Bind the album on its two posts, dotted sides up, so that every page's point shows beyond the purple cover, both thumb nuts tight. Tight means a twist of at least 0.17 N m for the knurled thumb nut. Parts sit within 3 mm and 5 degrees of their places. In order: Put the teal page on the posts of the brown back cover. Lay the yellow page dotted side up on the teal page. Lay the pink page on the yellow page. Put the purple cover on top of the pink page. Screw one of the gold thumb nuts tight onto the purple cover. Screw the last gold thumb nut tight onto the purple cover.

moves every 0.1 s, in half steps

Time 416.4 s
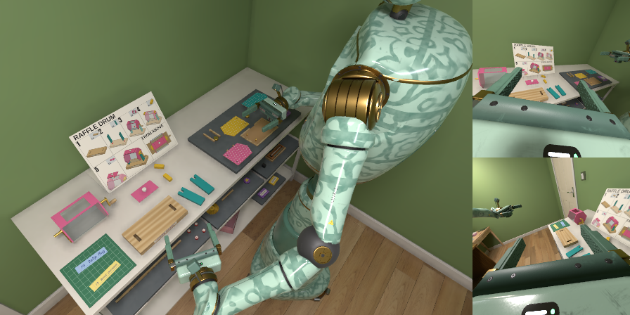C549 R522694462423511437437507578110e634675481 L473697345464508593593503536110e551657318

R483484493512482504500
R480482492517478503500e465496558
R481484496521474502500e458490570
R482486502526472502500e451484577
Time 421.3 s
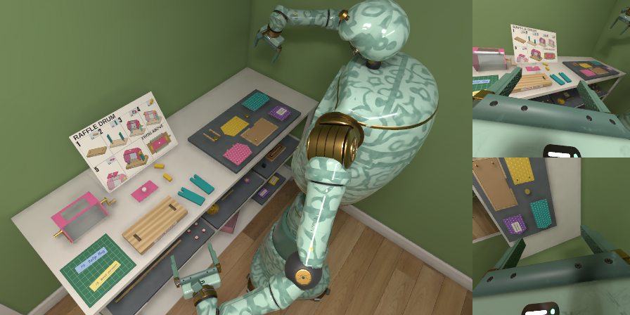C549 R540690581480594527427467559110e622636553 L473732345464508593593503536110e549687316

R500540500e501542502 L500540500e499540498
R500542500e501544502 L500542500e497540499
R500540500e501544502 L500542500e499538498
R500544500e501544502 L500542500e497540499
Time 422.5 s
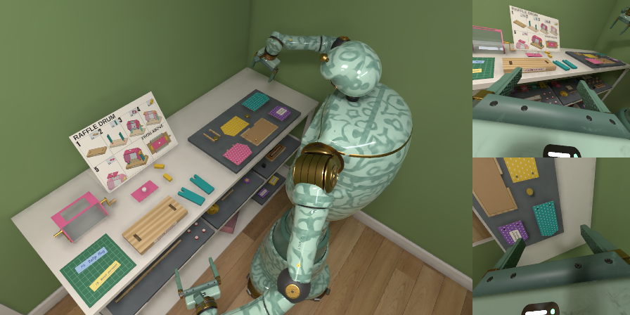C549 R539718581480594527427467559110e622665554 L473760345464508593593503536110e548714315

R500540500e502544503 L500540500e502538499
R502542499e501544504 L500542500e498540501
R502544499e501544504 L500542500e498540501
R500542500e499544503 L500540500e500538500
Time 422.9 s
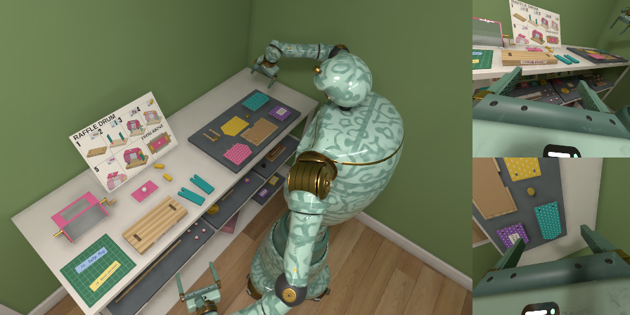C549 R540727581480594527427467559110e622674555 L473769345464508593593503536110e547723315

R500542500e499544503 L500542500e498538501
R500542500e501544504 L500542500e497538502
R500538500e501542504 L500538500e500536500
R502538499e501542504 L500538500e500536500
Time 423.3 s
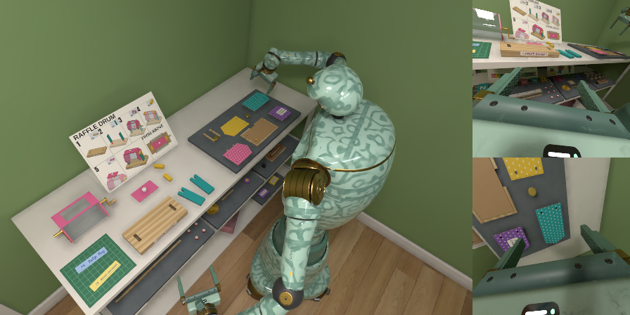C549 R539737581480594527427467559110e622684556 L473779345464508593593503536110e547731315

R500540500e501544504 L502540499e498538501
R500540500e501544504 L502540499e498538501
R500540500e501544504 L500540500e497536499
R500536500e502542503 L500538500e499536498
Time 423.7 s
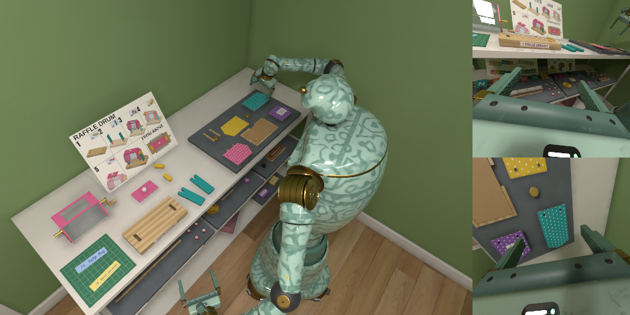C549 R539745581480594527427467559110e623694557 L473788345464508593593503536110e546739315

R502530499e502542503 L500532500e503534498
R502524499e502534503 L500524500e503528498
R500518500e501524502 L500518500e502518499
R500512500e501514502 L502512499e497510499
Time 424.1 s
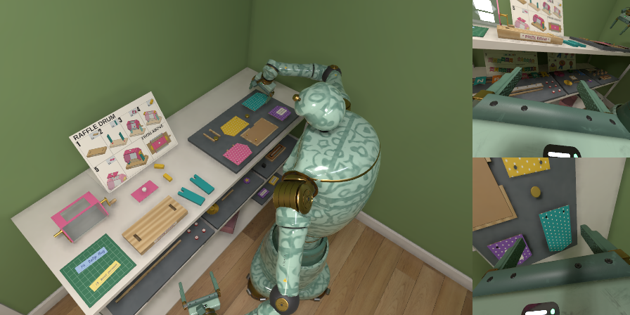C549 R539751581479594528427467559110e623701557 L473793345464508593593503536110e547746315

R502506499e500508500
hold
hold
R500500500
hold
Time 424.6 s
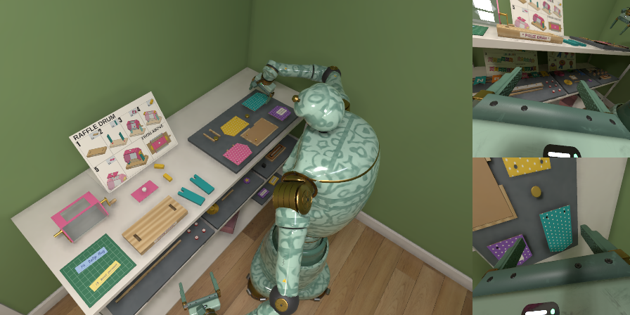C549 R540751581480594527427467559110e623702557 L473794345464508593593503536110e546746315

hold
R496500508495500496500 L500500500
R489502515487500492500
R479522526477500484500
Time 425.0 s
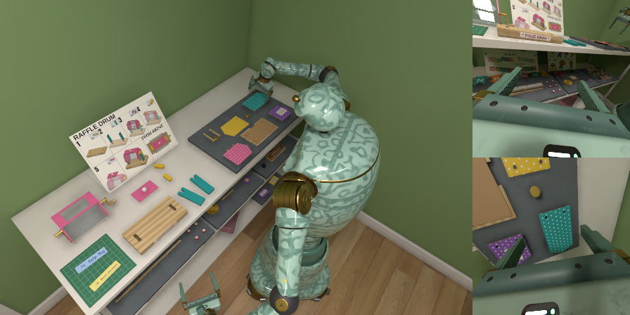C549 R538752583484597521425474561110e619702558 L473794345464508593593503536110e546746315

R473544538469498476500
R475552534470498477500
R481548522479500483500
R491534511489500491500
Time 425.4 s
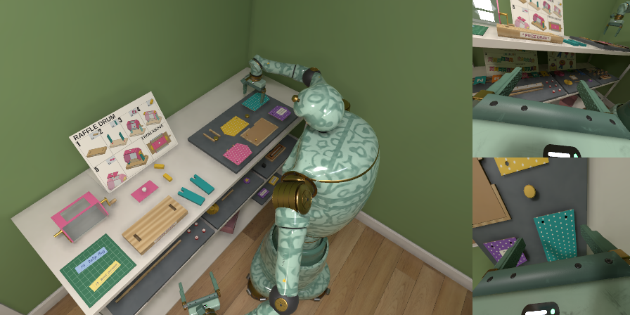C549 R533763589499600500423499564110e600705558 L473794345464508593593503536110e546746315

R498524504
R501516502
hold
R500502500
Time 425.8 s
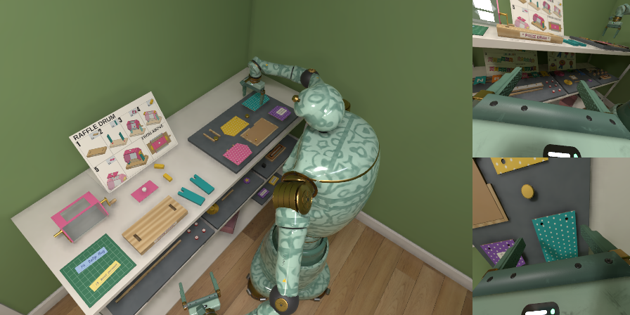C549 R533765589499600500423500563110e598707557 L473794345464508593593503536110e546746315

hold
hold
hold
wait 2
R499512506
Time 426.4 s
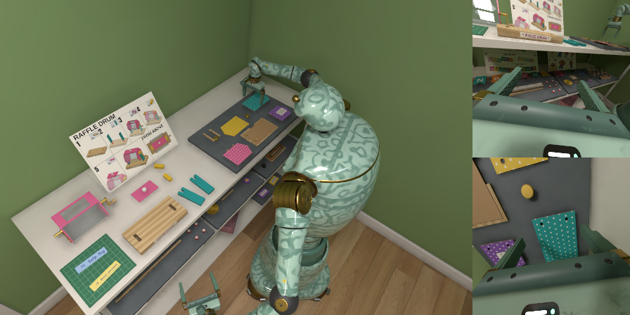C549 R533766590499600500423500563110e598707557 L473794345464508593593503536110e546746315

R497526509500502500500
R495538511
R496542508500502500500
R498536504
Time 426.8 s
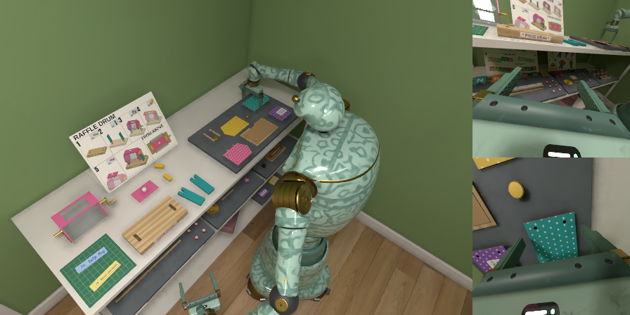C549 R532774592500600500424500565110e595710556 L473794345464508593593503536110e546746315

R500528500
R501518502
R500510500
hold
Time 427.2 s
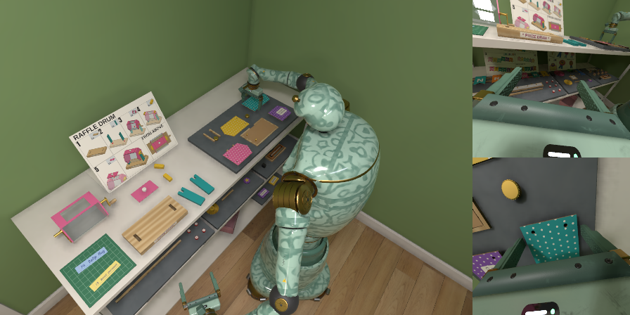C549 R532778592500600500424500565110e593712555 L473794345464508593593503536110e546746315

hold
R503498501500500500483
hold
hold
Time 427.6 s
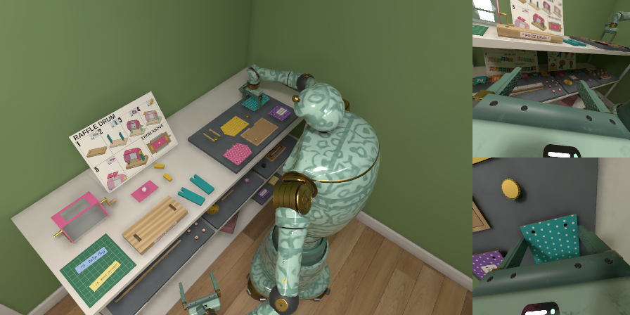C549 R532778592500600500424500565099e594712555 L473794345464508593593503536110e546746315

hold
hold
R500500500500500500492
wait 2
R501480494
R501462484
R504456449
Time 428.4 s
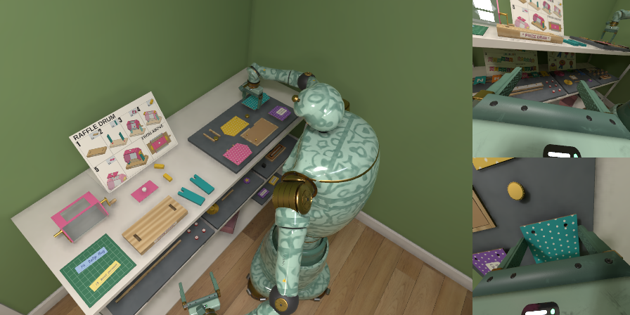C549 R532774590499600500424500565099e596710556 L473794345464508593593503536110e546746315

R505460409
R508472388
R508484381
R508492381
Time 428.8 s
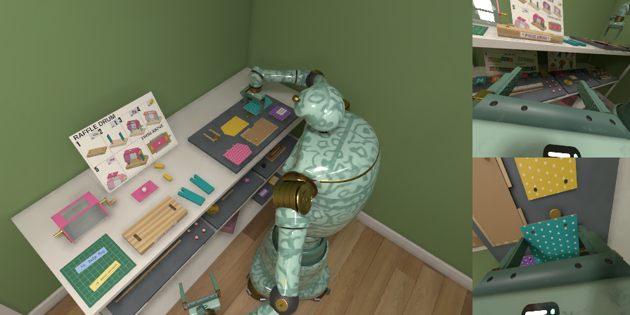C549 R533768571499600501424499565099e605708558 L473794345464508593593503536110e546746315

R508498381496500498500
R508500378
R508502381
R506506399
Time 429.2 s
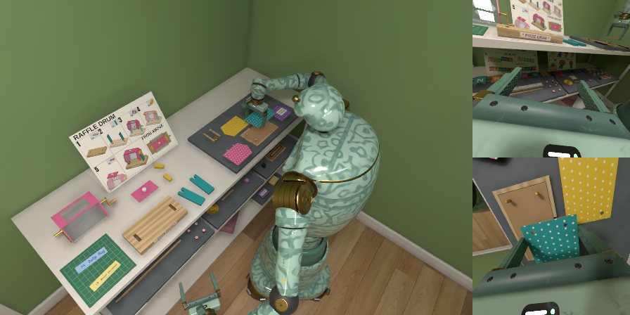C549 R535767542500600500424499565099e606710557 L473794345464508593593503536110e546746315

R506510421
R504514449
R503514473
R501510487
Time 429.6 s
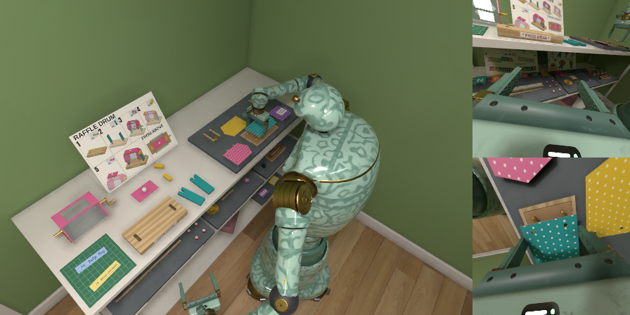C549 R536770530500600500424500565099e603713557 L473794345464508593593503536110e546746315

R501506497
hold
hold
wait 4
R499500498
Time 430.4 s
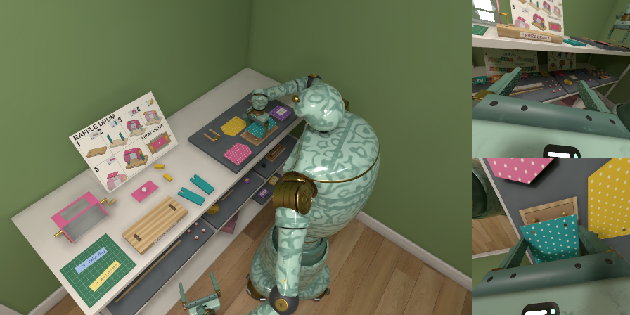C549 R536771530500600499424500565099e603713556 L473794345464508593593503536110e546746315

R494502495
R493504493
R493504493
R493504493501500502500
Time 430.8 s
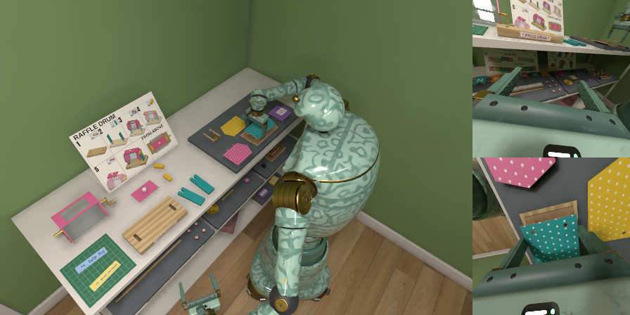C549 R534772529500600499424500565099e601714556 L473794345464508593593503536110e546746315

R494506495
R495508496
R498506497
R499506498
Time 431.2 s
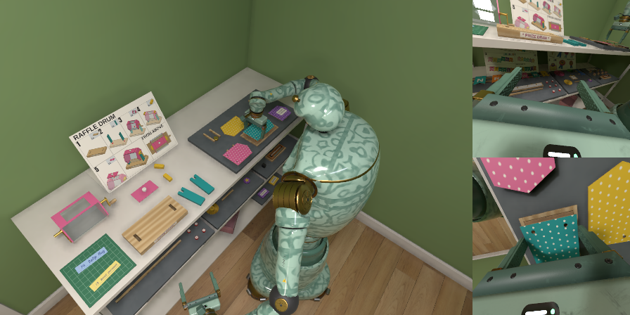C549 R533773528499600500424500565099e600715556 L473794345464508593593503536110e546746315

R500506500
R500508500
R500510500
R500510500
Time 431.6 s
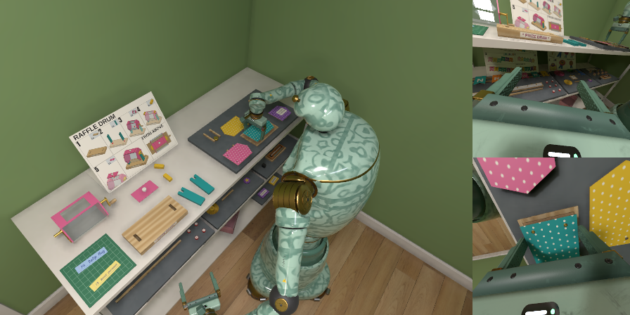C549 R533775528499600500424499565099e600716555 L473794345464508593593503536110e546746315

R502510499
R502512499
R500512500
R500510500
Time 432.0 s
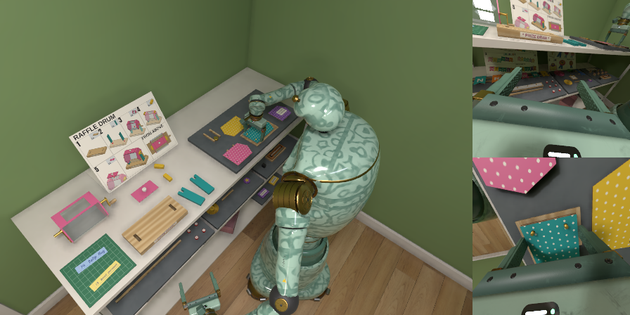C549 R533778528499600500424499565099e600717555 L473794345464508593593503536110e546746315

hold
hold
hold
R500500500500500500511
R500496500
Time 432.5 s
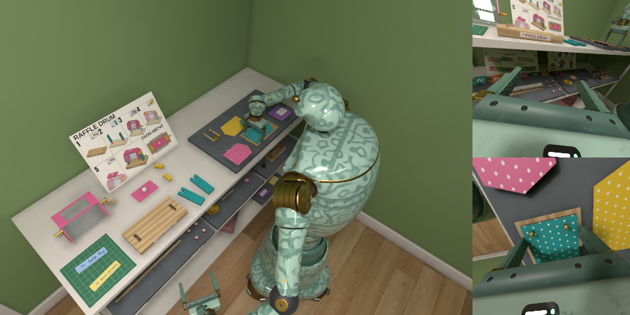C549 R533779528499600500424499565099e600718555 L473794345464508593593503536110e546746315

R498478501
R496460505501508502500
R490458514503538505500
R487462524504568509500e510504500
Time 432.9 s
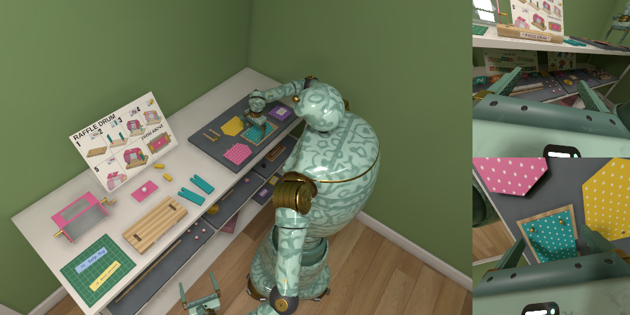C549 R531772529497600501433497574110e600715556 L473794345464508593593503536110e546746315

R485470527503584515500
R485480527502590518500
R482486527502592518500
R482488527498592518500
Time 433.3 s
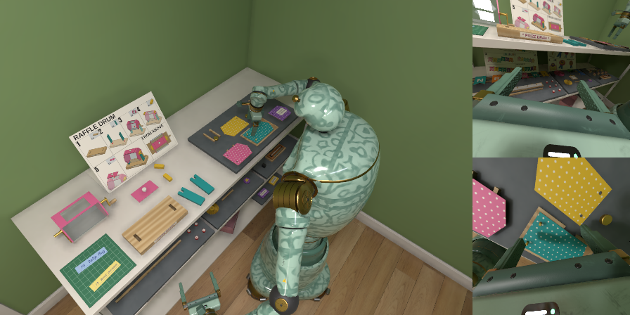C549 R528767534489599507485492599110e603718555 L473794345464508593593503536110e546746315

R482490527495590518500
R483492529493590517500
R480494528490592517500e496506498
R482496530487592514500e494494502
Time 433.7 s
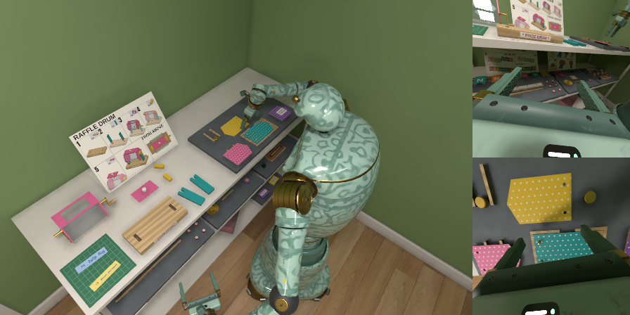C549 R524765541482598512553499585110e603721555 L473794345464508593593503536110e546746315

R483496529485590510500e488496501
R483498529484592509500e484496499
R480502528482592505500e478492500
R482502530481590504500e474496498
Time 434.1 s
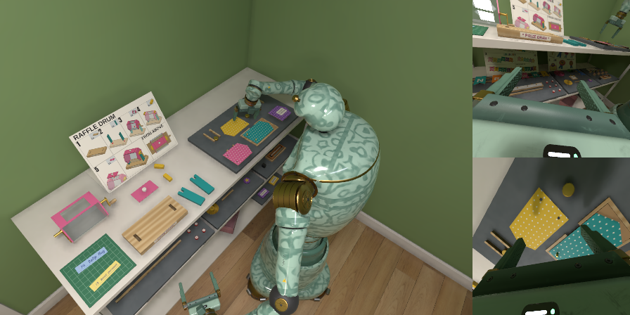C549 R520765548484598512597513521110e599719554 L473794345464508593593503536110e546746315

R483504529482590498500e468496496
R482506527481588494500e461494493
R484512526480582489500e457490493
R487514524484574487500
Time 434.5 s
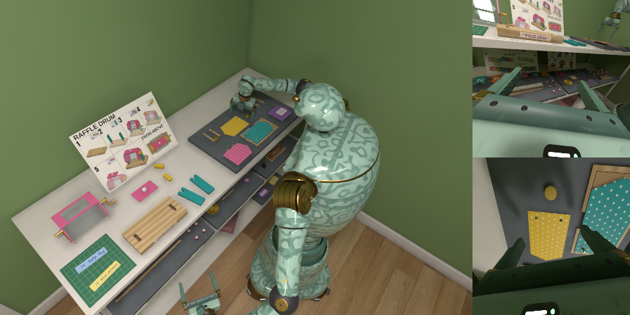C549 R516767554494600504589507454110e591718553 L473794345464508593593503536110e546746315

R490514517490548490500
R494516512497520495500
R497512507499506498500
hold
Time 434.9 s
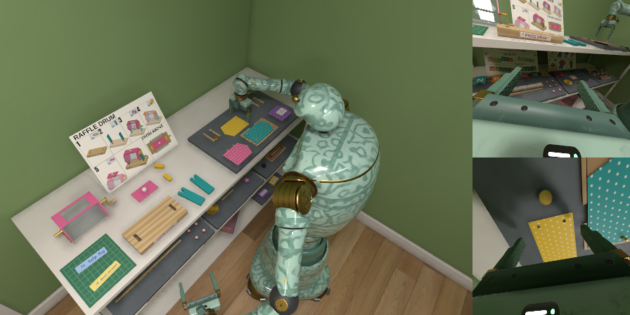C549 R514770557500600500576500435110e586719552 L473794345464508593593503536110e546746315

R500502500
hold
hold
hold
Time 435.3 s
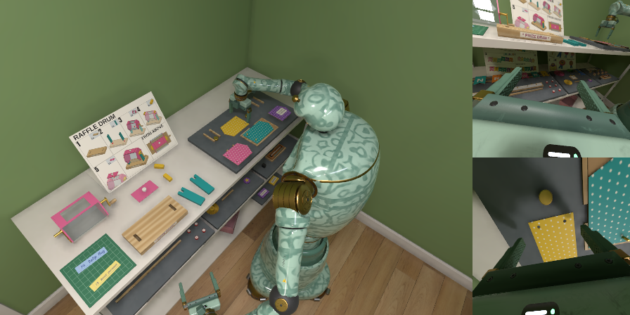C549 R514771557500600500576500435110e586719551 L473794345464508593593503536110e546746315

R501516497
R501532497503500501500
R501538497e501508497
R501536497e502504499
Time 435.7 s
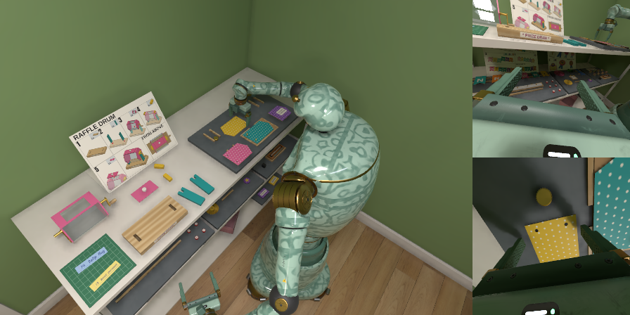C549 R514777556500600501576501435110e586721551 L473794345464508593593503536110e546746315

R502526499
R500514500
hold
hold
hold
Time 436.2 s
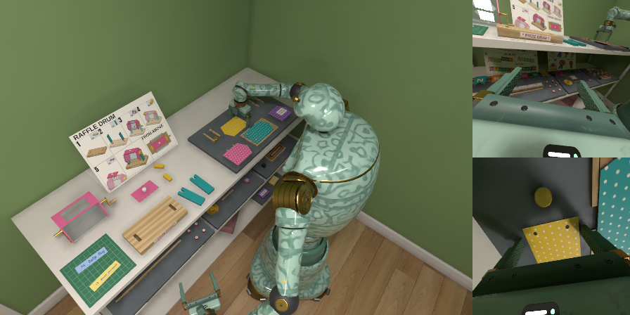C549 R514780556500600501576501435110e586722550 L473794345464508593593503536110e546746315

R503502501500500500483
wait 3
R502502499500500500492
hold
hold
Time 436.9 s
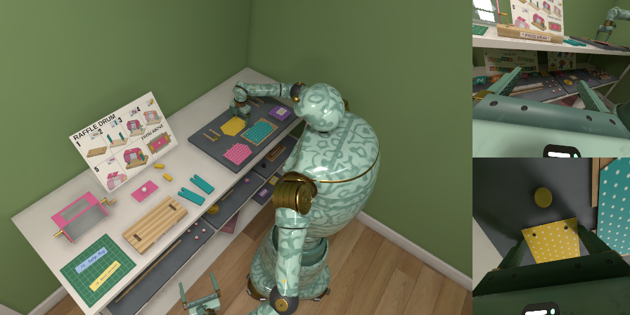C549 R514780556500600501576501435099e586722550 L473794345464508593593503536110e546746315

R502480499
R502460496500494500500
R509454489500464500500
R517460479500434500500
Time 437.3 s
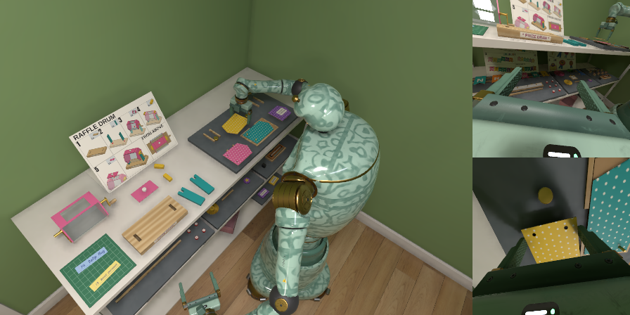C549 R515773554499600501587501450099e588718552 L473794345464508593593503536110e546746315

R519470478498416501500
R520482476497410499500
R521490474499408498500
R521492474500408500500
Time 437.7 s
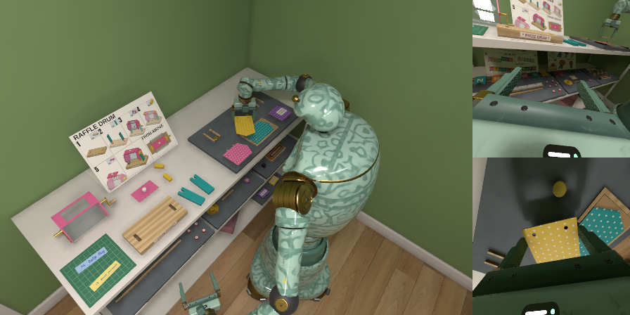C549 R520769549500600501598500517099e592713555 L473794345464508593593503536110e546746315

R522494475498410501500
R522494475497410499500
R522496475499408498500
R519498475500408500500
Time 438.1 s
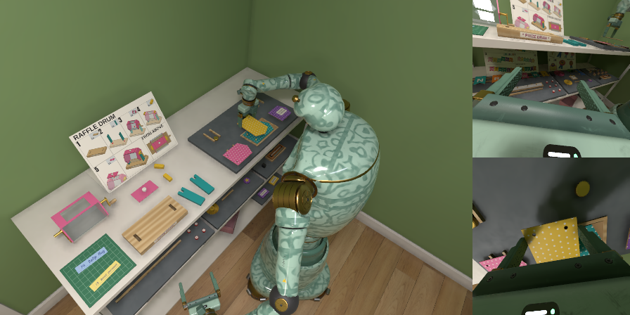C549 R524768543500600500564500577099e595710556 L473794345464508593593503536110e546746315

R521498474498408501500
R522498475498408501500
R522500475500408500500
R521500474500408500500
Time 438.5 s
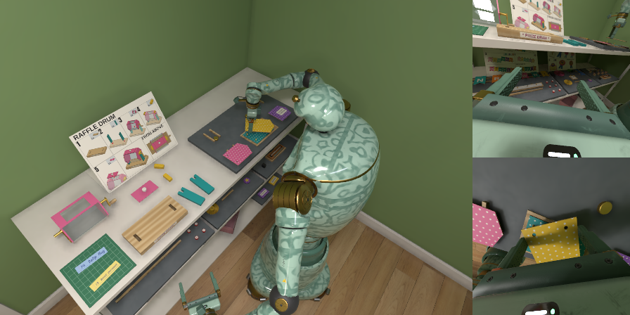C549 R529768538499600500498500600099e598707557 L473794345464508593593503536110e546746315

R521502474499410498500
R520504476499412498500
R520506476498416501500
R519508478498426501500
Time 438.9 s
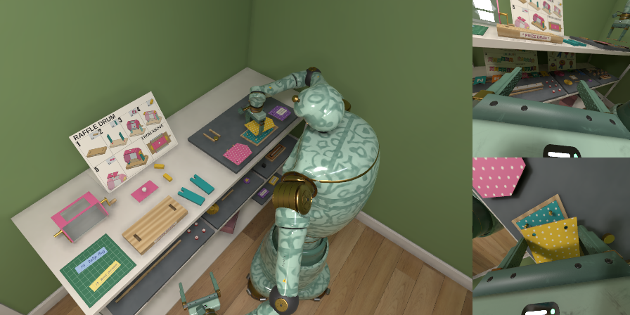C549 R533770532499600500437500578099e600705558 L473794345464508593593503536110e546746315

R515512483500452500500
R511514488499478498500
R505510494499492498500
R502506499500498500500
